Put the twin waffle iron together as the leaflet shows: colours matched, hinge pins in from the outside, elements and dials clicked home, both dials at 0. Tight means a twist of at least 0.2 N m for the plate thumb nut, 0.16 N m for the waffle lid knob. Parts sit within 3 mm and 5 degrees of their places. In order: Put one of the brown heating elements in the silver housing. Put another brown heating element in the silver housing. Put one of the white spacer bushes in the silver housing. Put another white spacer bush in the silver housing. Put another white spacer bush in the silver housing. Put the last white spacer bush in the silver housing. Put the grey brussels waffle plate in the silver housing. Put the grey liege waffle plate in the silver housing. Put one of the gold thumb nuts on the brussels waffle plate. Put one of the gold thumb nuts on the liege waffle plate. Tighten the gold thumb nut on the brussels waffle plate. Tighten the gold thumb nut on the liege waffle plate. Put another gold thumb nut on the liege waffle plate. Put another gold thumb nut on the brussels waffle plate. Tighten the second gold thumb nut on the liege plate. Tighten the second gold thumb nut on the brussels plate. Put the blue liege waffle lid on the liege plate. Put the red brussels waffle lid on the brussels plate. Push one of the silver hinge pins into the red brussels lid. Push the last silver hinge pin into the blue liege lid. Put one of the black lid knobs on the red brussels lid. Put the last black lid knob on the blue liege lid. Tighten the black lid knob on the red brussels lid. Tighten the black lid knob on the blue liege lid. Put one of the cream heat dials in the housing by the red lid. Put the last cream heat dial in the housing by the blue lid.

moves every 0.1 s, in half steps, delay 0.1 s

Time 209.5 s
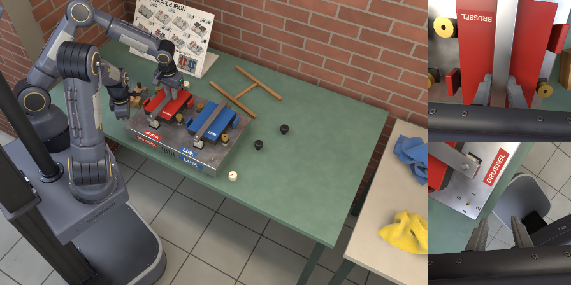C552 R413783490500600500512500401036e411664440 L450791534500600500413500549024e382695539

hold
L498498498502500500500
hold
hold
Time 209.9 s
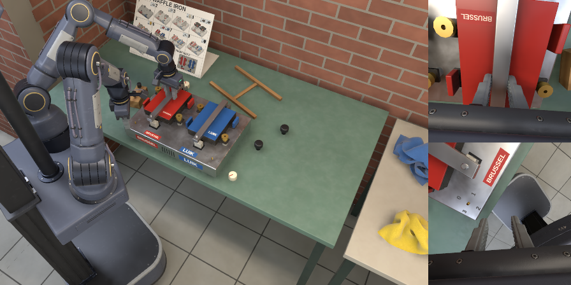C552 R413783490500600500512500401036e411664440 L451791534500600500413500549039e382694539

hold
hold
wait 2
L498460500
L494428501500494500500
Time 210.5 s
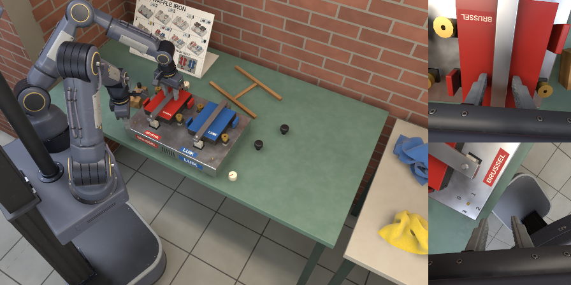C552 R413783490500600500512500401036e411664440 L450788534500600501413499549040e381693538

L478438516505470497500
L458474536509444498500
L441502549511424498500
L433514555511412498500
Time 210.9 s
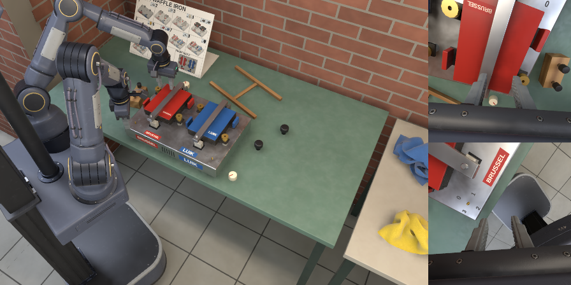C552 R413783490500600500512500401036e411664440 L442781541500600506401499514040e373685536

L426520558513406499500
L426522558514404503500
L427524556513406505500
L425526556513406507500
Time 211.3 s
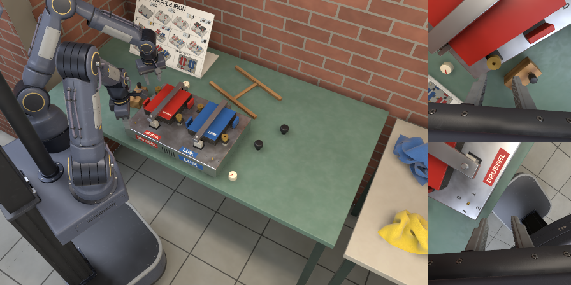C552 R413783490500600500512500401036e411664440 L427786553492599513416500446040e370681534

L425528554510406510500
L428532550508412510500
L443536539504430509500
L460536526503450507500
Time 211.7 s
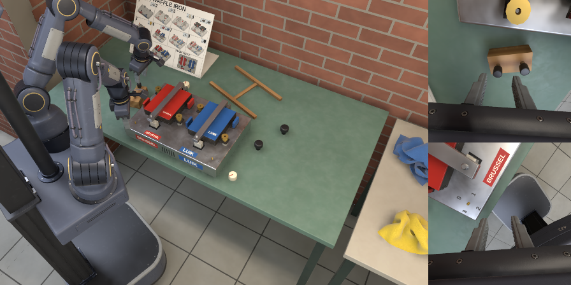C552 R413783490500600500512500401036e411664440 L412793564477597509464500407040e372684536

L479524512503474505500
L493506503502492500500
hold
hold
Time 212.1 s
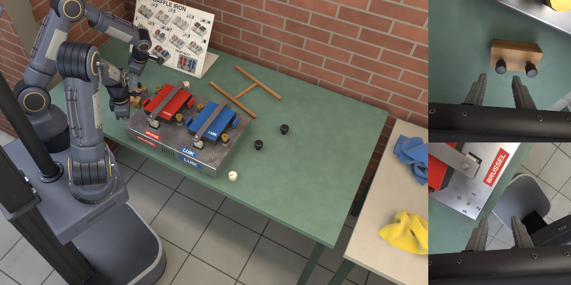C552 R413783490500600500512500401036e411664440 L409796566475597507476500403040e373686537

hold
hold
L501500496
L503500497
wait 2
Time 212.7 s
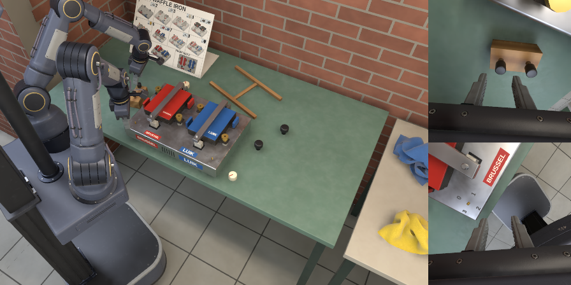C552 R413783490500600500512500401036e411664440 L410797566475597507475500403040e373686537

hold
L498512498
L499526496
L499532496
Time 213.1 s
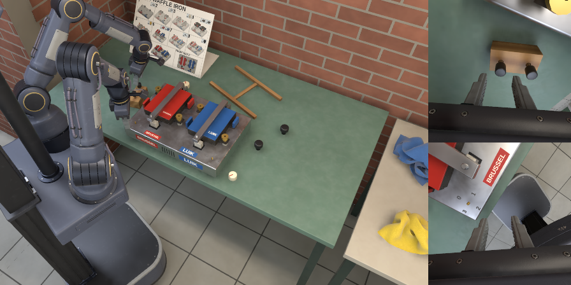C552 R413783490500600500512500401036e411664440 L410799566475597507475500403040e374687537

L498528498
L498516498
hold
hold
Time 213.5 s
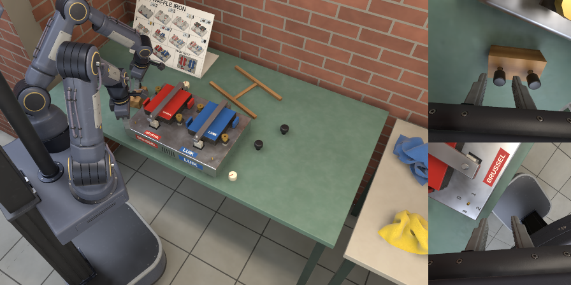C552 R413783490500600500512500401036e411664440 L410804565475597507475500403040e376689538

L500498498500500500460
hold
hold
hold
hold
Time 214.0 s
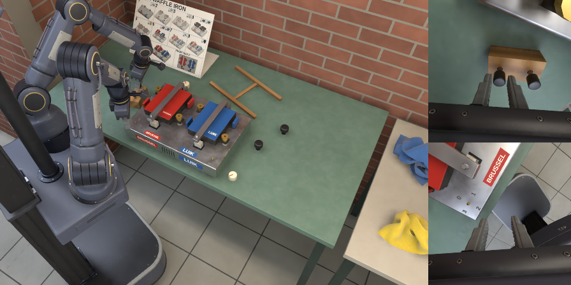C552 R413783490500600500512500401036e411664440 L410804565475596507475500403018e376689538

hold
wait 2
L498466498
L498432498
L498418498
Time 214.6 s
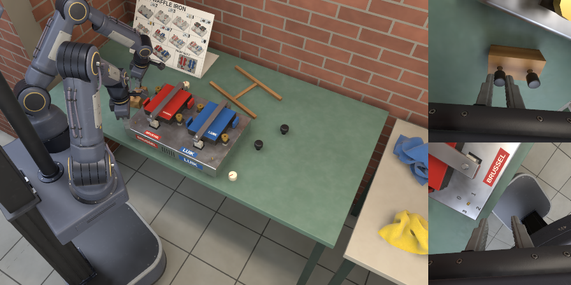C552 R413783490500600500512500401036e411664440 L410799566475597507475500403018e373686537

L500420498496498501500
L509436494477484501500
L519452490457470499500
L528466485440458495500
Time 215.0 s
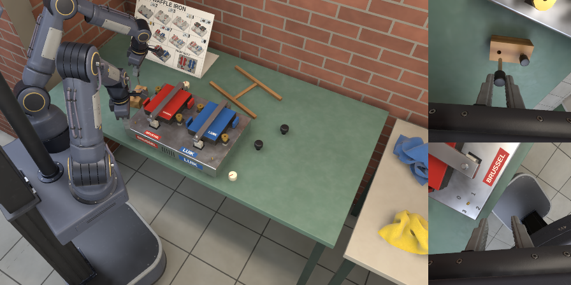C552 R413783490500600500512500401036e411664440 L411784565475597494483489402018e369685538

L536470483430450491500
L543472483428448483500
L544472485430448475500
L547470490429444467500
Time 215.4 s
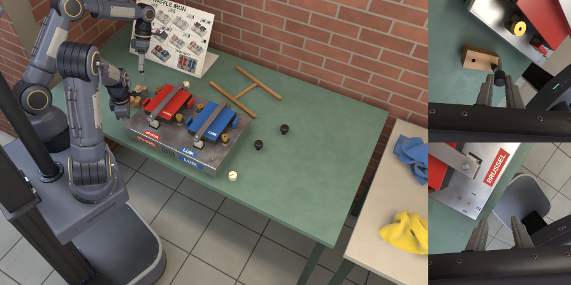C552 R413783490500600500512500401036e411664440 L420777562495582442512443419018e366698552

L548470494435446462500
L550474496440446456500
L551484499443446451500
L548512504450448446500
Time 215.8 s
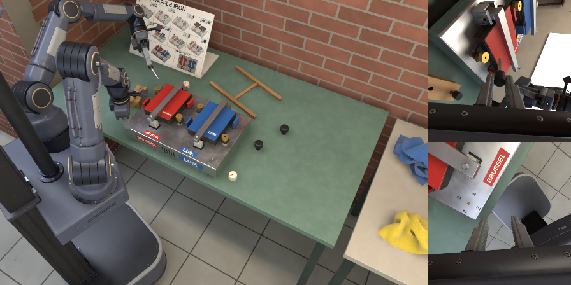C552 R413783490500600500512500401036e411664440 L430771561542542420513410460018e354709563

L541546507458452448500
L525582505474468468500
L510602500490486488500
L503592495
